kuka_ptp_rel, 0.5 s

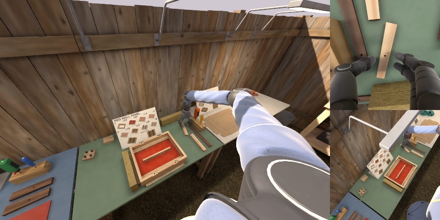R joints 75 55 -98 66 -67 -1 22, 805 -649 77, 1 -1 -100, 20 98 -1, 50, tips 0 -37 177, 15 35 178, -15 35 178. Torso joints 900. Base. Camera 135 -51 930, 71 -37 -60, -47 -88 0

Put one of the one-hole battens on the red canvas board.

PTP_REL {A1 -0.10, A2 5.89, A3 0.70, A4 12.48, A5 -0.61, A6 -3.67, A7 11.75}
